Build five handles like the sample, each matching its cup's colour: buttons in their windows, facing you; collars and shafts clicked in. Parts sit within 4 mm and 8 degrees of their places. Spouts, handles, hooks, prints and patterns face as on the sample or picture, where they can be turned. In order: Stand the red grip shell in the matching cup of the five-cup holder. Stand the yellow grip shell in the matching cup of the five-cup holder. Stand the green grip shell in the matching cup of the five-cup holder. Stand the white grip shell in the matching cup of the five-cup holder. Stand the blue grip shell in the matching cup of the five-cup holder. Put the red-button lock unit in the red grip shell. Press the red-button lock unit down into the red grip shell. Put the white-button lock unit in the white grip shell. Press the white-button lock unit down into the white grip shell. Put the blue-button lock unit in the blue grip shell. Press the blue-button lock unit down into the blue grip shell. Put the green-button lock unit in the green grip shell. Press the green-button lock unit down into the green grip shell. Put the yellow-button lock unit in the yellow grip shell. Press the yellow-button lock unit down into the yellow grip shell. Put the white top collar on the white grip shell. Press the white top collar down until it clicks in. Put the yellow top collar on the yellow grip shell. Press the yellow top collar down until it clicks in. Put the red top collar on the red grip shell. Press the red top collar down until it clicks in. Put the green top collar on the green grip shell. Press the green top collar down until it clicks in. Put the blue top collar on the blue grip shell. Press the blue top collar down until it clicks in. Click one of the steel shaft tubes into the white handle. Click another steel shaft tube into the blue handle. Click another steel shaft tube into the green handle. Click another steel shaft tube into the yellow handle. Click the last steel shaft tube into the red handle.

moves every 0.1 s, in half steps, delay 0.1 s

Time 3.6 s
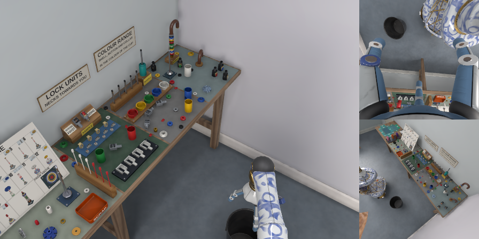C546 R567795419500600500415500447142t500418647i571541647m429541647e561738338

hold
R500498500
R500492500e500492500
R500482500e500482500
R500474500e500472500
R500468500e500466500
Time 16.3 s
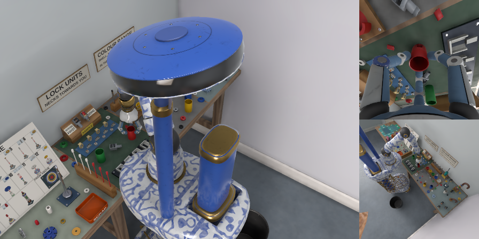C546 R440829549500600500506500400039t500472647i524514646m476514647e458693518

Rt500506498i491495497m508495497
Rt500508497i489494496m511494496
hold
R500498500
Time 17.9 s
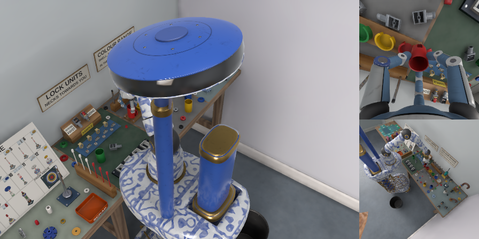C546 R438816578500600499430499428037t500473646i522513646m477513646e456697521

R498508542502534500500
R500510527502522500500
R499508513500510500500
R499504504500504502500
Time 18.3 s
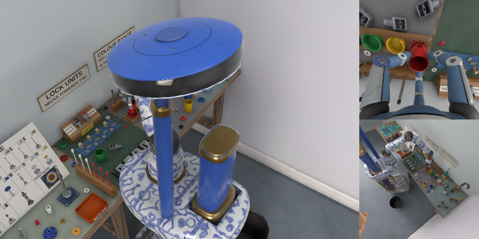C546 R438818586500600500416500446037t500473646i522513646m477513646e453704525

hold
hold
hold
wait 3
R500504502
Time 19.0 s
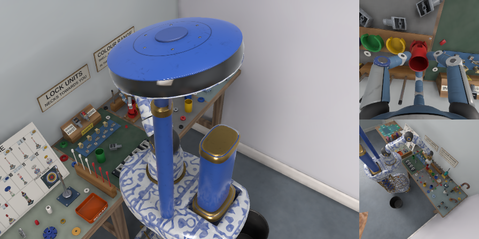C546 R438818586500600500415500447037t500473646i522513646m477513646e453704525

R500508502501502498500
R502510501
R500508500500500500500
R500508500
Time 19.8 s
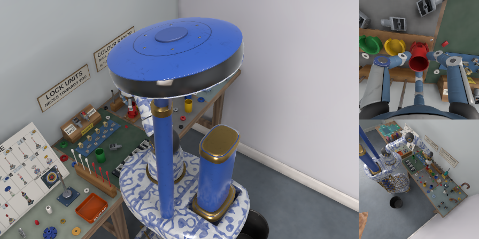C546 R438822587500600500415500447037t500473646i522513646m477513646e452707526

R500510500
R502510500
R502510500
R500510500
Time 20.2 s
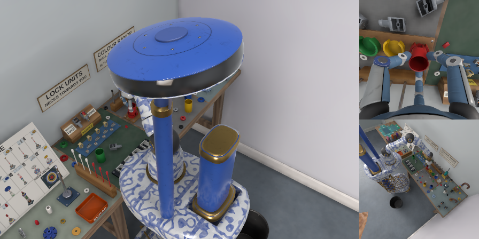C546 R438825587500600500415500447037t500473646i522513646m477513646e452709527

R500508500
Ri492494496
hold
hold
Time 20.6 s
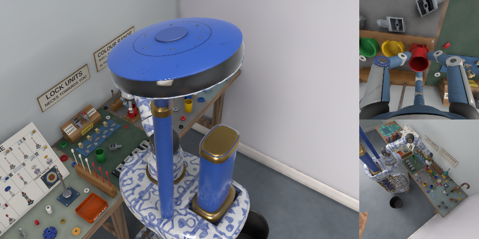C546 R438826587500600500415500447036t500473646i522513646m477513646e452709527

Rt500503499i496497499m505497499
Rt500499500i499500500m500499500
Ri501501500m499500500
Rt500498500i501501500m499501500
Rt500498500i502501500m499501500
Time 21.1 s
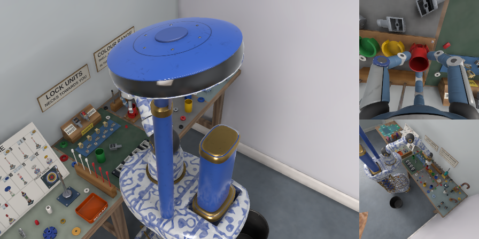C546 R438826587500600500415500447040t500472646i524514646m476514646e452709527

Rt500497500i502501500m498501500
Rt500495500i505502500m495503500
Ri505502500m495503500
hold
hold
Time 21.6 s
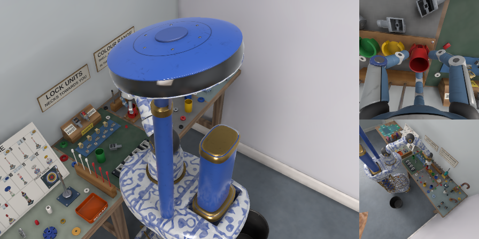C546 R438826587500600500415500447049t500467646i528516646m472517646e452709528

R500496500
R500488500
R508472500
R521454503500496500500
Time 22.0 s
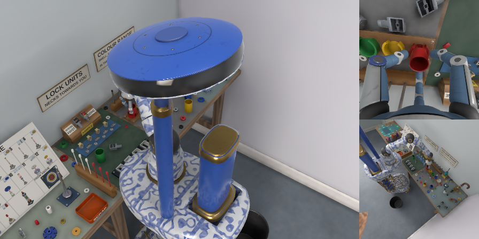C546 R438825587500600500415500447053t500466646i530517646m470518646e452709527

R549450507500492500500
R579462514500488500500
R601478517500484500500
R607488517500484500500
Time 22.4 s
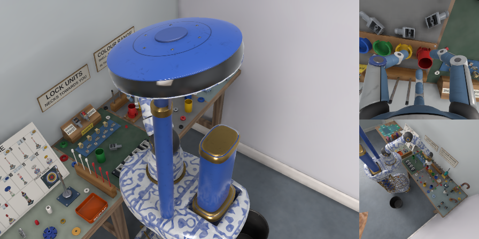C546 R451815589500600501419500441053t500466646i530517646m470518646e463701527

R607494516500484500500
R607498516500482498500
R609500517500484498500e553504514
R609500517500484500500
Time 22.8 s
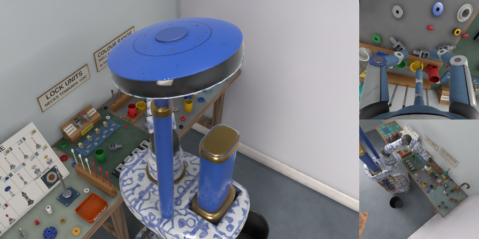C546 R475814592500600501427500431053t500466646i530517646m470518646e476700529

R607502517500484500500
R607506516500484500500
R600508515500484498500
R590512513500486498500
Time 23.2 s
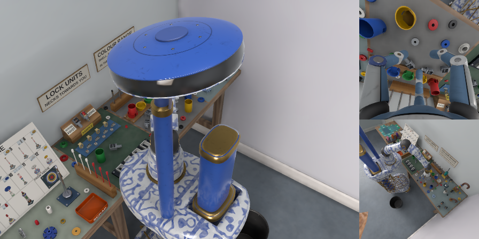C546 R498815595500600500436500423053t500466646i530517646m470518646e490703532

R573518511500488500500
R551522508500492500500
R528518506502496500500
R511512502
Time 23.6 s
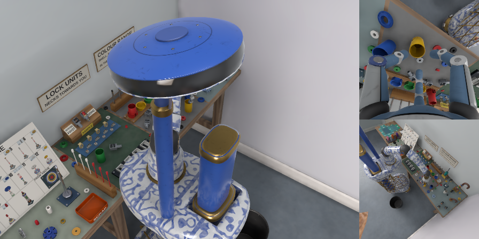C546 R511819597500600499442499418053t500466646i530517646m470518646e497708534

R502506500
hold
R500500500
hold
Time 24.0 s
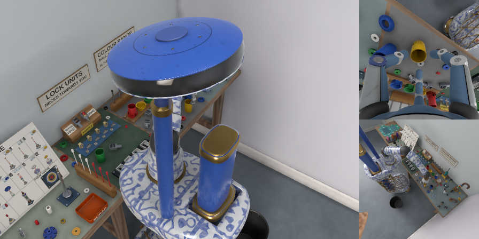C546 R513820598500600500443500418053t500466646i530517646m470518646e497709535

hold
hold
R498510500
R499522502
R499530502
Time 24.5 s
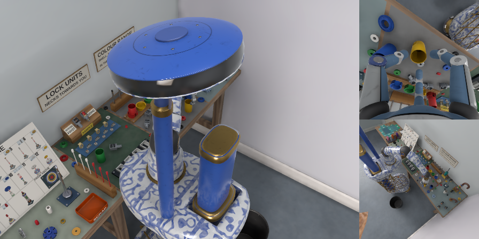C546 R513822598500600500443500418053t500466646i530517646m470518646e498709535

R500532502
R500526500
R500518500
hold
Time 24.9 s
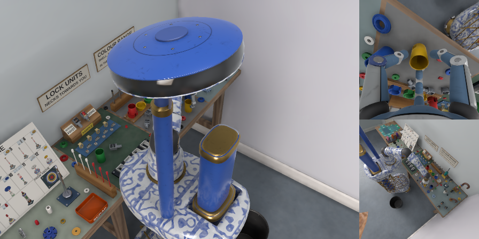C546 R513828598500600500443500418053t500466646i530517646m470518646e498714537

hold
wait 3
Rt500504500i496498500m504497500
Rt500506500i495497500m506496500
Rt500503500i496498500m504497499
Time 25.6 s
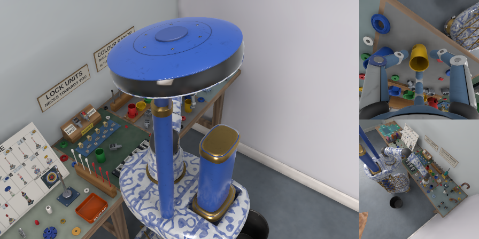C546 R513829598500600500443500418048t500468646i528516646m472516646e498714537

Ri500500501m501500500
Rt500504501i497499501m504498501
Rm503498501
Rt500502500i498499500m501499500
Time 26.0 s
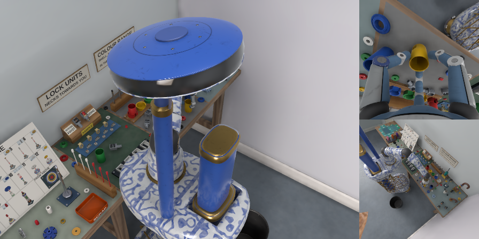C546 R513829598500600500443500418041t500472647i525514647m475514647e498714537

Rt500503499i495497498m504497498
Rt500506497i491494496m509495496
Rt500508496i489493495m512494495
R500498500t500508497
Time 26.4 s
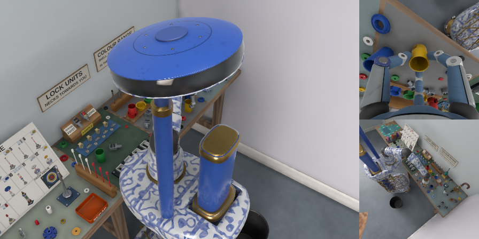C546 R513829598500600500443500418037t500474646i523513646m477513646e498714537

R500494500m510495496
R496482499t500506498i492495497m508495497
R490464500500504500500t500505499i493496498m507496498
R471456501500516500500
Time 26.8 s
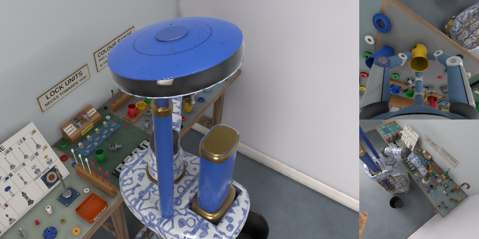C546 R512826598500600500442500418037t500473646i523513646m477513646e498713537

R443460501498530500500m507497498e449474492
R419468505498542500500t500506498m508496497e435482495
R406478504500548500500i491495497m509496497
R404486504500550500500t500507497i490494496m510495496
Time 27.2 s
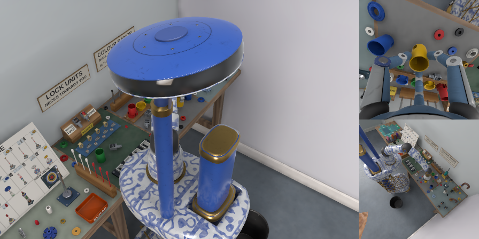C546 R496818599500600500421500439037t500473646i523513646m477513646e485707534

R404490504498550500500t500508497
R402494505498550500500m510494496
R404496503500552500500
R404498503500552500500
